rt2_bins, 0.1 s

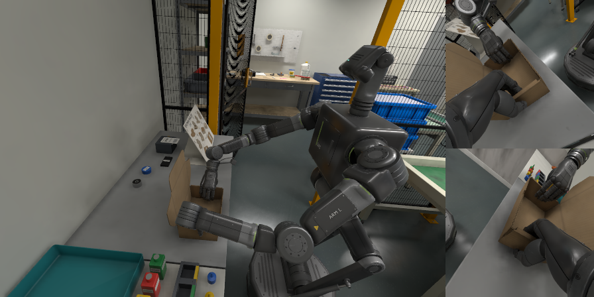R 516 -29 816, 0 0 -100, 10 100 0, 7, tips 15 35 123, 20 56 123, 4 58 123, -12 59 120, -28 61 109. L 532 194 848, 0 0 -100, 7 100 0, 4, tips 15 -32 124, 21 -51 125, 4 -51 125, -12 -50 122, -27 -49 109. Base. Camera 451 715 1523, 3 -87 -49, -100 -6 5

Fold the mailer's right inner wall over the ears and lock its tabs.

0 128 128 129 128 128 128 230 128 128 128 127 129 128 128 129 128 128 128 128 128 130 128 128 128 128 128 128 128 255 128 128 128 128 128 128 128 128 128 128 128 128 128 128 128 128 128 128
